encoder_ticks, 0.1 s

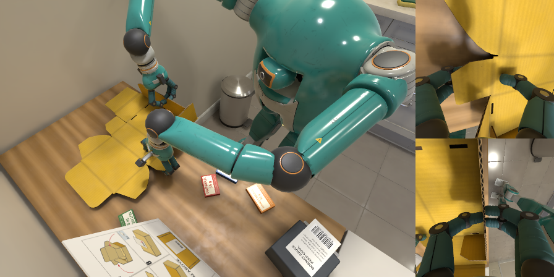R joints 120 75 -109 110 -64 66 31, 429 -221 84, -19 13 -97, -95 -29 14, 0, tips 0 -9 129, 12 6 129, -12 6 130. L joints 93 27 -65 73 -104 76 -11, 561 -53 24, 9 -23 -97, 26 -93 25, 47, tips 0 33 130, 12 -31 131, -12 -32 131. Torso joints 428. Base. Camera 645 347 655, -34 -49 -80, -83 56 1
3412,2905,808,3297,1321,2801,2403,0,0,-9,129,12,6,129,-12,6,130,3107,2356,1306,2884,864,2918,1927,47,0,33,130,12,-31,131,-12,-32,131,428,0,0,2048

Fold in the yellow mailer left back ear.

3407,2883,792,3303,1285,2788,2436,0,0,6,118,12,-7,121,-12,-7,122,3170,2263,1259,2740,877,3012,1907,47,0,33,130,12,-30,131,-12,-31,131,428,0,0,2048
